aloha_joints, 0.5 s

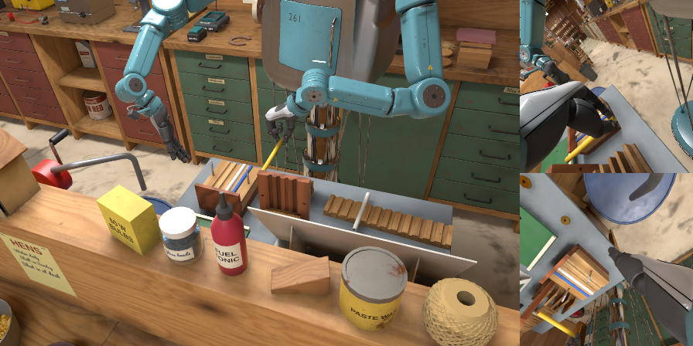R joints 76 28 -111 47 137 -74 79, 476 -159 173, -35 89 -29, -6 -33 -94, 30, tips 55 104 74, 27 144 97, 4 153 102. L joints 27 30 -52 115 53 -70 -19, 320 38 159, -3 -1 -100, -22 98 0, 0, tips 16 -36 124, 16 -57 126, 6 -45 63. Torso joints 504. Base. Camera 1099 591 835, -59 -49 -64, -59 80 -6
[0.468, 0.522, -0.911, 2.003, 0.923, -1.215, -0.326, 0.00, 0.016, -0.036, 0.124, 0.016, -0.057, 0.126, 0.006, -0.045, 0.063, 1.335, 0.485, -1.934, 0.827, 2.390, -1.288, 1.380, 0.31, 0.055, 0.104, 0.074, 0.027, 0.144, 0.097, 0.004, 0.153, 0.102, 0.504, 0.000, 0.000, 0.000]

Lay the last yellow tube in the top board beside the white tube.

[0.648, 0.171, -0.986, 1.596, 0.859, -1.199, -0.339, 0.00, 0.018, -0.048, 0.120, 0.018, -0.045, 0.121, 0.006, -0.045, 0.062, 1.335, 0.486, -1.934, 0.829, 2.390, -1.287, 1.381, 0.31, 0.055, 0.104, 0.074, 0.027, 0.144, 0.097, 0.004, 0.153, 0.103, 0.504, 0.000, 0.000, 0.000]
